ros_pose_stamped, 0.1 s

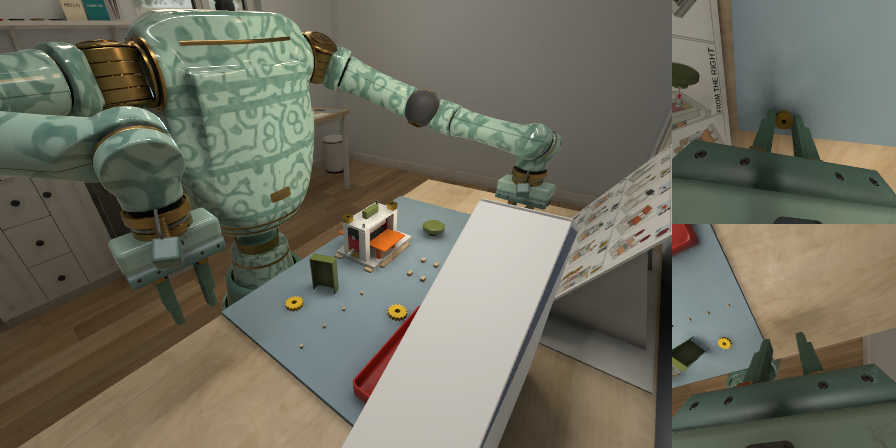R 367 -326 159, 0 0 -100, -9 -100 0, 34. L 592 377 26, 0 1 -100, -100 9 1, 23. Base. Camera 739 -423 450, -61 63 -49, 74 67 -7
right_pose: {position: {x: 0.3668, y: -0.3258, z: 0.1590}, orientation: {x: -0.999, y: 0.043, z: 0.002, w: 0.001}}
right_gripper: {position: 0.0337}
left_pose: {position: {x: 0.5923, y: 0.3774, z: 0.0259}, orientation: {x: -0.673, y: 0.739, z: 0.004, w: 0.001}}
left_gripper: {position: 0.0233}
base: {forward: 0.0000, left: 0.0000, turn_left: 0.000}

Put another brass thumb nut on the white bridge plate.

left_pose: {position: {x: 0.5915, y: 0.3766, z: 0.0383}, orientation: {x: -0.676, y: 0.736, z: 0.004, w: 0.001}}
left_gripper: {position: 0.0000}
base: {forward: 0.0001, left: 0.0000, turn_left: 0.000}
